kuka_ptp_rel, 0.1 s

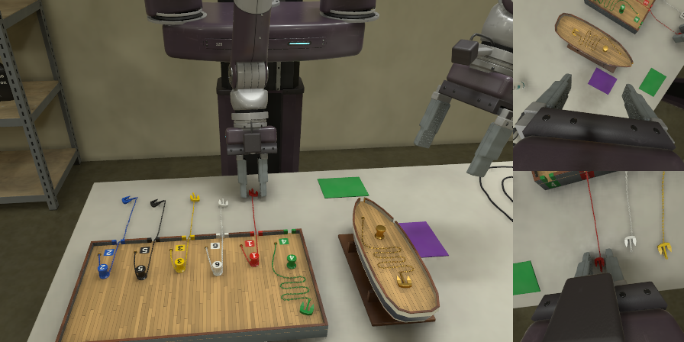R joints -37 33 55 99 26 -29 9, 345 -31 17, 38 3 -92, 5 -100 -1, 28. L joints 19 32 25 88 37 38 62, 501 257 181, 19 -33 -93, -92 -38 -5, 94. Torso joints 820. Camera 1048 -43 493, -85 2 -52, 3 100 0

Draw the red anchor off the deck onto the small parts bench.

R: GRIP(27.6)
